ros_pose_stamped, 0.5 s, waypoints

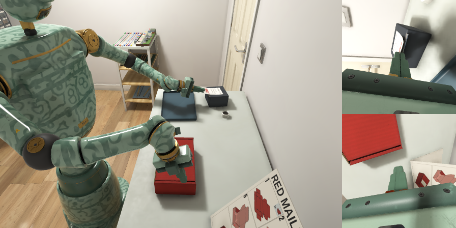R 661 -125 984, 32 9 -94, 89 30 34, 0. L 562 532 931, 86 43 -28, -25 -12 -96, 0. Base. Camera 786 -517 1552, -30 74 -60, 93 36 -3
right_pose: {position: {x: 0.6609, y: -0.1254, z: 0.9839}, orientation: {x: 0.578, y: 0.798, z: 0.133, w: 0.107}}
right_gripper: {position: 0.0000}
left_pose: {position: {x: 0.5621, y: 0.5321, z: 0.9310}, orientation: {x: -0.680, y: 0.419, z: -0.315, w: 0.513}}
left_gripper: {position: 0.0000}
base: {forward: 0.0000, left: 0.0000, turn_left: 0.000}

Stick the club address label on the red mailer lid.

right_pose: {position: {x: 0.6591, y: -0.1283, z: 0.9846}, orientation: {x: 0.578, y: 0.798, z: 0.134, w: 0.107}}
right_gripper: {position: 0.0001}
left_pose: {position: {x: 0.5466, y: 0.5127, z: 0.9891}, orientation: {x: -0.679, y: 0.423, z: -0.316, w: 0.510}}
